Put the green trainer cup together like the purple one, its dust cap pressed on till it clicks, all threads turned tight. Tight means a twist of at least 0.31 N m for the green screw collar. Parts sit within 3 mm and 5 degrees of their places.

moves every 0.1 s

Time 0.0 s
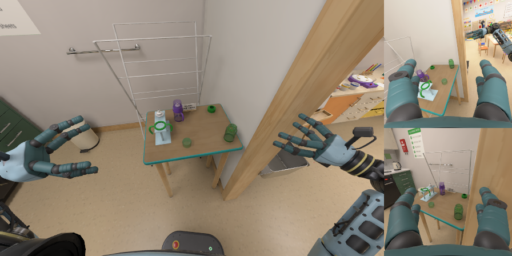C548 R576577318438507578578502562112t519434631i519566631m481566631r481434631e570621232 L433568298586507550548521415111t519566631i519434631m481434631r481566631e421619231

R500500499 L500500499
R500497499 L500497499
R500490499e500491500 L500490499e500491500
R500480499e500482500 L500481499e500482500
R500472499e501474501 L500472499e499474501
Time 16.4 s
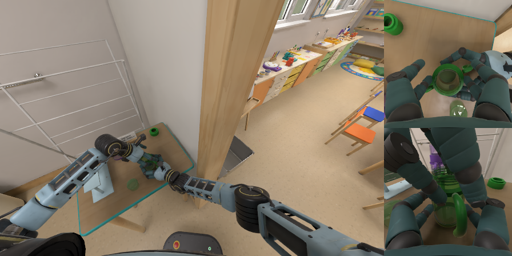C548 R443659332415514551552500586055t519464631i519536631m481536631r481464631e542606271 L444646335532589532571500430083t519550631i519450631m481461632r481539632e392600249

Lm500498500r500501500
Lm500497500r500503500
Lm500495499r500505499
Lm500493499r500507499
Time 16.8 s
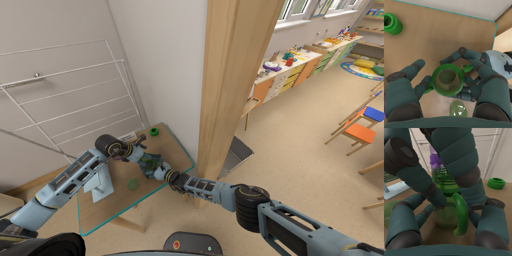C548 R443659332415514551552500585055t519464631i519536631m481536631r481464631e542606271 L444647335532589532571500430083t519550631i519450631m481458632r481541632e392600249

L501494499m500492499r500508499
L501486499
L499472499499497500500e497496504
L497456498498491501500m500498500r500502500e496493507
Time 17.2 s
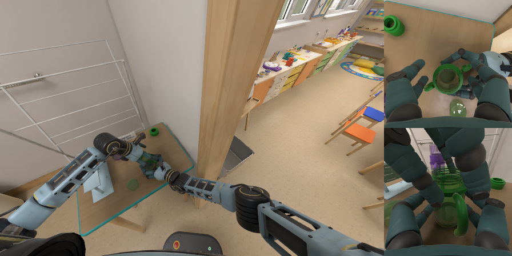C548 R443659332415514551552500585055t519464631i519536631m481536631r481464631e542606271 L444643335532589533572500430083t519550631i519450631m481451631r481549631e391599250

L487450495496483502500t500489500i500511500m500511500r500489500e493490505
R501499498 L471455491495476503500e489487499
L454468487494467503500t500489500i500511500m500511500r500489500e487487488
L440481484494459503500t500490500i500511500m500510500r500490500e488490477
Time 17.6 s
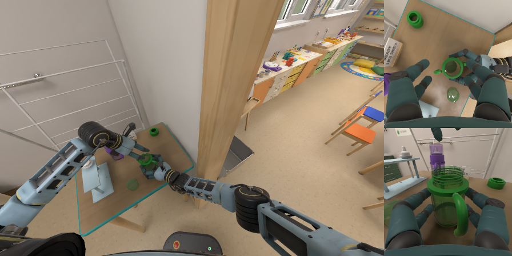C548 R443659332415514551552500586055t519464631i519536631m481536631r481464631e542606271 L435629333522591534586499450064t519540631i519459631m481460631r481539631e388595249

L431490482496452504500t500497500i500504500m500504500r500496500e493495471
L427495481498448504500t500493499i500511499m500511499r500489499e499500468
L425497481501447504500t500498499i500502499m500502499r500498499e505506468
L425498481504448504500t500493498i500510498m500510498r500490498e509509468
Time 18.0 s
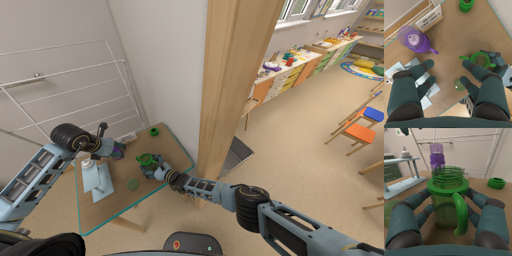C548 R443659332415514551552500586055t519464631i519536631m481536631r481464631e542606272 L412626328499593537600500503048t519533631i519468631m481469631r481531631e387595239

L425498481507452504500t500499500i500500501m500499500r500501500e512511470
L426499481508457504500i500499501
L435499483508466503500t500502501i500497501
L450499486506476503500
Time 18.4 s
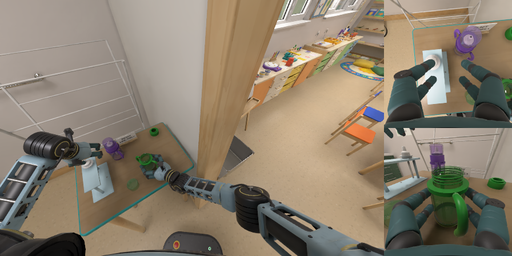C548 R443659332415514551552500586055t519464631i519536631m481536631r481464631e542606272 L387626323477589539586500550047t519532631i519469631m481469631r481531631e391599229

L468499490503486502500
L483499494
hold
hold
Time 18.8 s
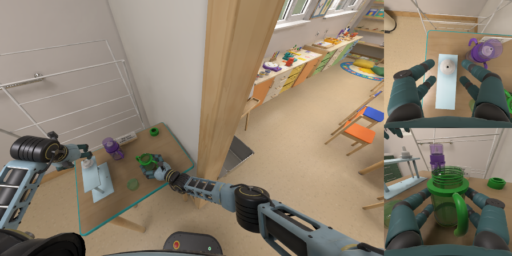C548 R443659332415514551552500586055t519464631i519536631m481536631r481464631e542606272 L379626321472588538580500560048t519532631i519468631m481468631r481532631e392599227

R501499499
hold
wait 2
L500505501
L498511505
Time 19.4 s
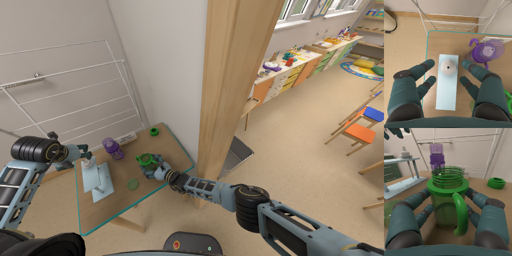C548 R443659332415514551552500585055t519464631i519536631m481536631r481464631e542606272 L378627321471588538580500561048t519532631i519468631m481468631r481532631e392599227

L494521510
L492528513501500500500
L492527512
L494522509t500494500i500506500m500506500r500494500
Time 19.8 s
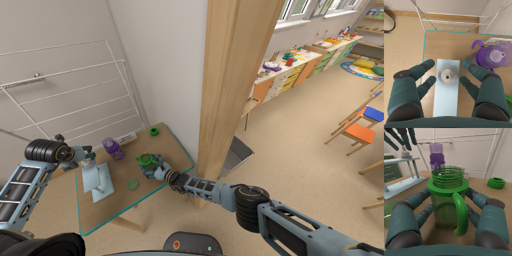C548 R443659332415514551552500585055t519464631i519536631m481536631r481464631e542606271 L376635325471588538580500561047t519532631i519468631m481468631r481532631e392600228

L496512504t500488500i500512500m500512500r500488500
L499506501t500488500i500512500m500512500r500488500
hold
Lt500496499i500507498m500506499r500494499
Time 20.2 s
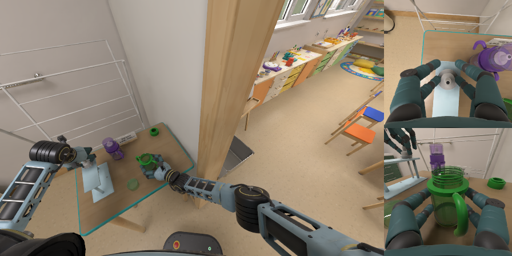C548 R443659332415514551552500585055t519464631i519536631m481536631r481464631e542606272 L375638326471588538580500561024t519520631i519480631m481478631r481522631e392600229

Lt500494498i500512496m500512496r500488496
Lt500490496i500517493m500519493r500481493
Li500515494m500519493r500481493
hold
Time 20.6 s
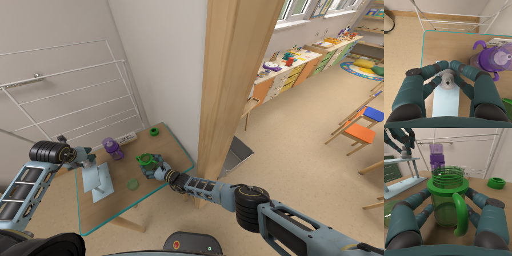C548 R443659332415514551552500585055t519464631i519536631m481536631r481464631e542606272 L375638326471588538580500561000t519511627i519495625m481480631r481519631e392600229

Li500503498
Li500501500
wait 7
L501498499
hold
hold
hold
L501499498
hold
hold
L501499499
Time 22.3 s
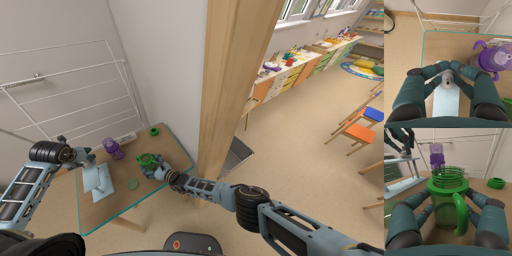C548 R443659332415514551552500585055t519464631i519536631m481536631r481464631e542606272 L375637326471588538580500561000t519510627i519496625m481481630r481519630e392600229

L501496499
L501488499e500501504
L501474499
L501454499
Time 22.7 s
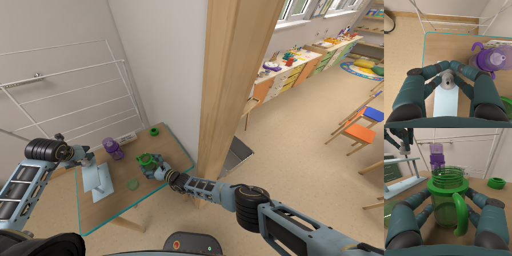C548 R443659332415514551552500585055t519464631i519536631m481536631r481464631e542606272 L375633326471588538580500561000t519510627i519496625m481481630r481519630e392600230

L502437499
L505428499499502500500
L513430500499505500500
L530444503499508500500e480473521
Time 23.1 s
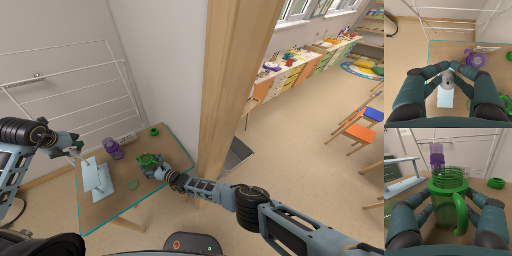C548 R443659332415514551552500585055t519464631i519536631m481536631r481464631e542606272 L377611326472588539581500558000t519510627i519496625m481481630r481519630e387595235

L548461506499511500500e482473521
L565478508498513499500
L575490510498515499500
L581496511499517499500
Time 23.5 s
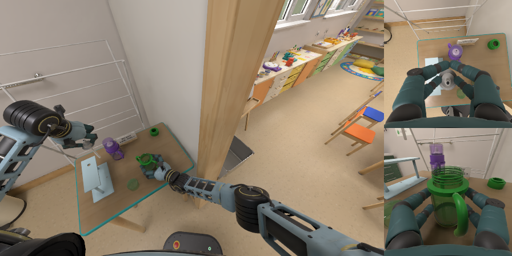C548 R443659332415514551552500585055t519464631i519536631m481536631r481464631e542606272 L398603330478589541589501546000t519510627i519496625m481481630r481519630e381586242

L583499511499518499500e492475539
L582500510500518498500e502485545
L580501509500518498500e513503548
L576506510500517499500e524518548
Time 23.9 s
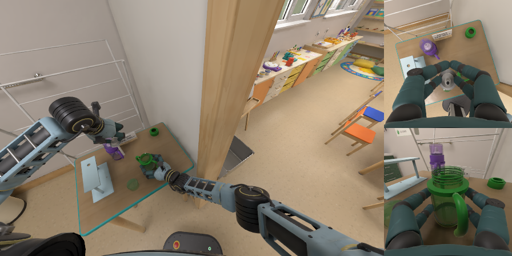C548 R443659332415514551552500585055t519464631i519536631m481536631r481464631e542606271 L424604334487589544596501527000t519510627i519496625m481481630r481519630e381580256

L569516509501517499500e527525537
L552534507501516499500
L534552504502515499500
L517566500502513499500
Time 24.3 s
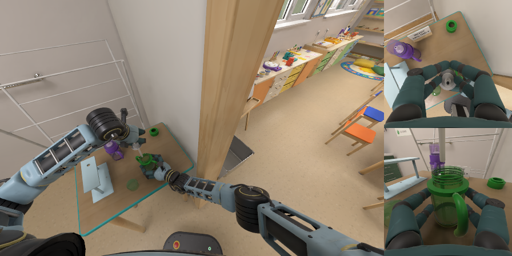C548 R442659332415514551552500585055t519464631i519536631m481536631r481464631e542606271 L440615336495589546599500510000t519510627i519496625m481481630r481519630e387588264

L507569498502511499500
L503559497501509500500
L502543498501506500500
L502524498
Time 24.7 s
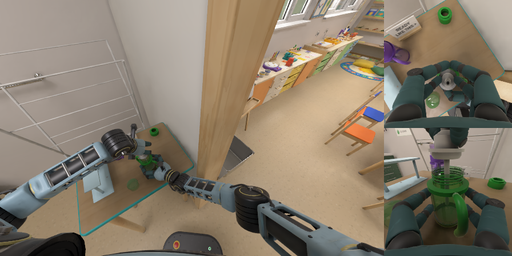C548 R443659332415514551552500585055t519464631i519536631m481536631r481464631e542606271 L441634336499588547600500501000t519510627i519496625m481481630r481519630e387590258

hold
hold
hold
L500500499
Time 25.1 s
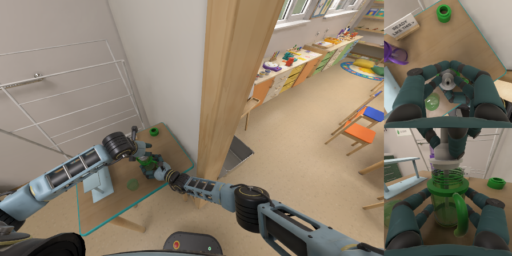C548 R443659332415514551552500585055t519464631i519536631m481536631r481464631e542606271 L441635336500588548600500500000t519510627i519496625m481481630r481519630e386590257

hold
hold
L502500499
L502502500
L502504500
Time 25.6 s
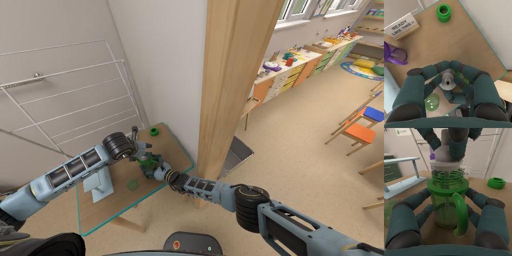C548 R443659332415514551552500585055t519464631i519536631m481536631r481464631e542606271 L441636336500588548600500500000t519510627i519496625m481481630r481519630e386590257

L501505500
L501505499
L501505499
hold
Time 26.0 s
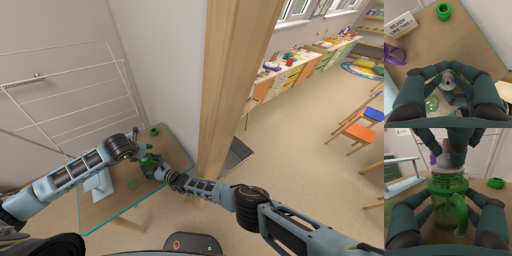C548 R443659332415514551552500585055t519464631i519536631m481536631r481464631e542606271 L441638337500588548600500500000t519510627i519496625m481481630r481519630e387591257

hold
L501500498
hold
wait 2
Lt500502501i500497501m500513495r500487495
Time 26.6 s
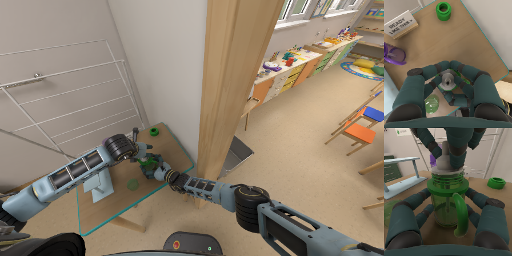C548 R443659332415514551552500585055t519464631i519536631m481536631r481464631e542606271 L441638336500588548600500500000t519510627i519496625m481481630r481519630e387591257

Lt500512503i500485504m500501499r500500499
Lt500520504i500474506m500489501r500511501
Lt500520503i500474505m500486501r500514501
Lm500485500r500514500
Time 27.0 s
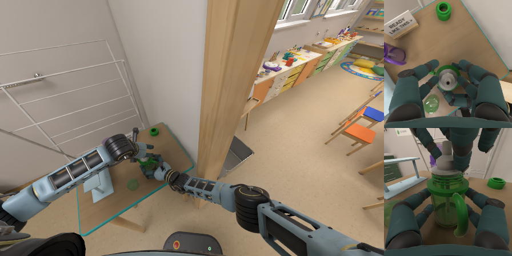C548 R443659332415514551552500586055t519464631i519536631m481536631r481464631e542606271 L441638336500588548600500500040t519530631i519473631m481471631r481528631e387591257

Lm500492500r500508500
Lm500497500r500503500
Lt500502500i500497500m500499500r500502500
L501494499t500514500i500486500m500487500r500513500
L501485499t500514500i500486500r500513500
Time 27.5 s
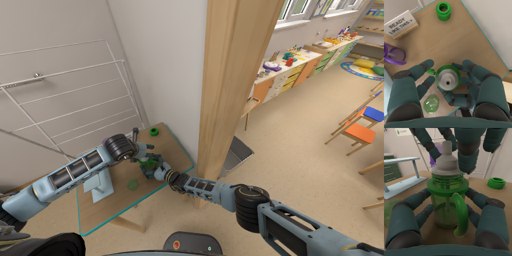C548 R443659332415514551552500585055t519464631i519536631m481536631r481464631e542606271 L441638336500588548600500500055t519536631i519465632m481464631r481536631e387591257

L501471500501499500500
L501458502501498501500e500496509
L501460510502497501500
L500472520502496501500
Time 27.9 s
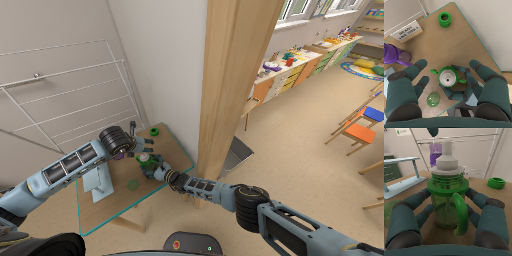C548 R443659332415514551552500585055t519464631i519536631m481536631r481464631e542606271 L441627338499587549600500502077t519547631i519454631m481454631r481546631e387590259

L499495535504494501500r500501500
L499515547505492501500
L498530556507490501500
L498538560508489501500
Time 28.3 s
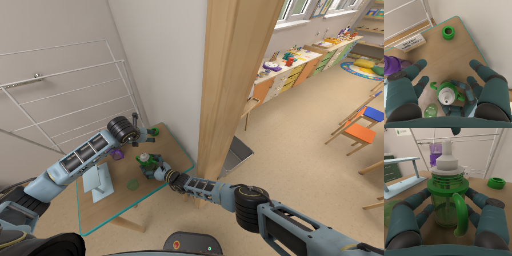C548 R443659332415514551552500585055t519464631i519536631m481536631r481464631e542606271 L440629352494585552599501510077t519547631i519454631m481453631r481547631e394595267

L499542561508489502500
L499543561509489502500e533506533
L499542559509490502500e529494538
L498539558508491501500e528486540
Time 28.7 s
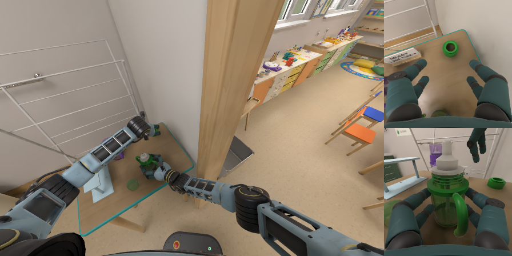C548 R443659332415514551552500585055t519464631i519536631m481536631r481464631e542606271 L440643372485581557597501523077t519547631i519454631m481453631r481547631e405598277

L497532549507494500500e527486536
L498523536505496500500e523487528
L498513521e515491518
L499506509
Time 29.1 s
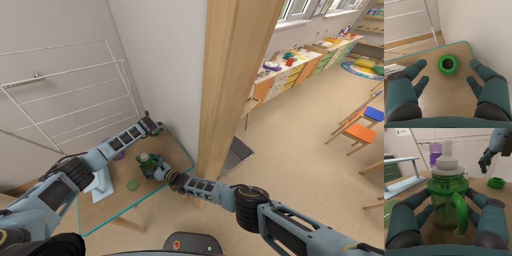C548 R443659332415514551552500585055t519464631i519536631m481536631r481464631e542606271 L439652386481577561596500529077t519547631i519454631m481453631r481547631e413594287

hold
hold
hold
L500504503e504497505
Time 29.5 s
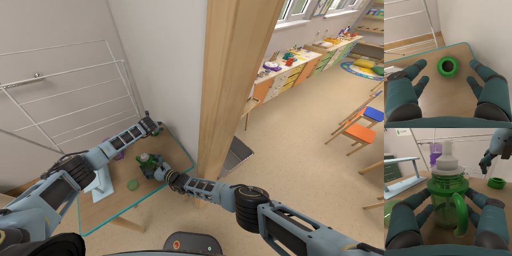C548 R443659332415514551552500585055t519464631i519536631m481536631r481464631e542606271 L438653387481577561596500529077t519547631i519453631m481453631r481547631e413593288

L499510507e508494510
L496519514e517492515
L494525519e527491519
L494523519e530492518
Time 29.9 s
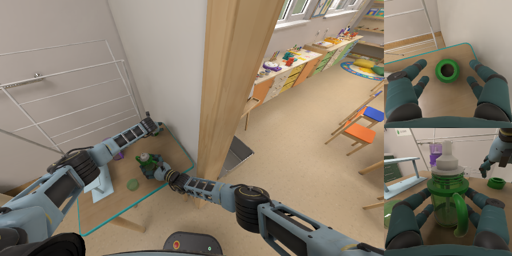C548 R443659332415514551552500585055t519464631i519536631m481536631r481464631e542606271 L437659392481577561596500529077t519547631i519453631m481453631r481547631e417591292

L495517515t500495500i500505500m500506500r500494500e528494515
L497509509t500489500i500511500m500512500r500488500
Lt500489500i500511500m500512500r500488500
Lt500489500i500511500m500512500r500488500
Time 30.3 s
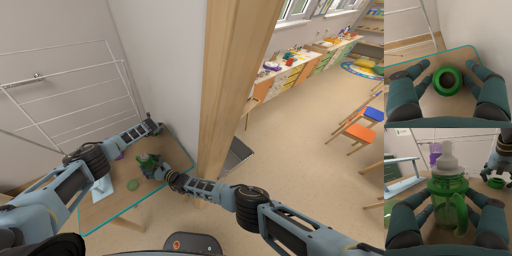C548 R442659332415514551552500585055t519464631i519536631m481536631r481464631e542606271 L435664396481577561596500529061t519538631i519461631m481462631r481538631e424590295

Lt500498500i500502500m500503500r500497500
Lt500496499i500508499m500509499r500492499
Lt500492498i500514497m500516497r500484497
Lt500488498i500519496m500521496r500479496
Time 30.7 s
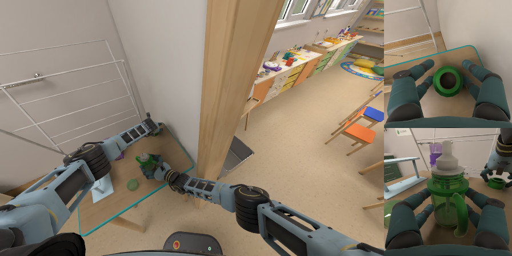C548 R442659332415514551552500586055t519464631i519536631m481536631r481464631e542606271 L436664396481577561596500529046t519532631i519470631m481465631r481535631e424590295

Lt500491498i500514497
Lt500496499i500507498
Lt500506502i500489503m500505500r500495500
Lm500506500r500494500
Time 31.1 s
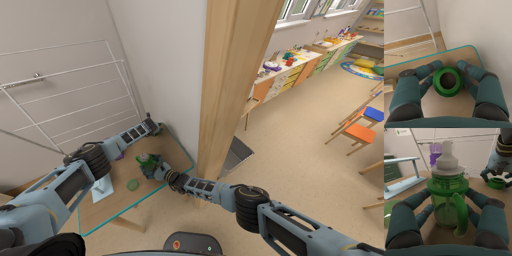C548 R442659332415514551552500586055t519464631i519536631m481536631r481464631e542606271 L436664396481577561596500529027t519524629i519481628m481465631r481535631e424590295

Lm500507500r500493500
Lm500509500r500491500
Li500498500m500510499r500490499
Lm500511499r500489499
Lm500512499r500488499
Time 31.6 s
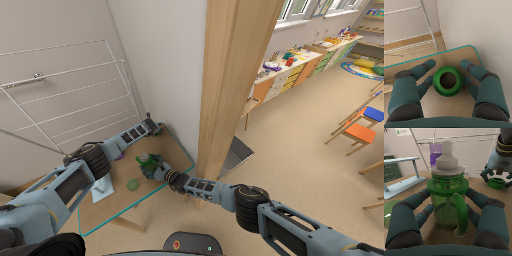C548 R442659332415514551552500585055t519464631i519536631m481536631r481464631e542606271 L436664396481577561596500529043t519530631i519470631m481465632r481535632e424590295

L501495498500501500500
L501488496499504500500m500513498r500487498
L502483489496512500500m500514498r500486498
L503482477493522501500m500515498r500485498
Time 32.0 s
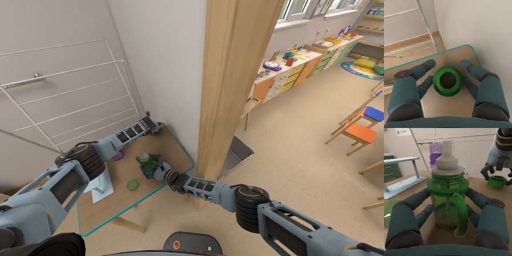C548 R442659332415514551552500586055t519464631i519536631m481536631r481464631e542606271 L436660394486578561598501522044t519530631i519470631m481465632r481535632e420589294

L505486466492534500500m500516497r500484497
L506492458492543500500m500517497r500483497
L507496455495550498500m500518497
L508498454498553497500m500518496r500482496
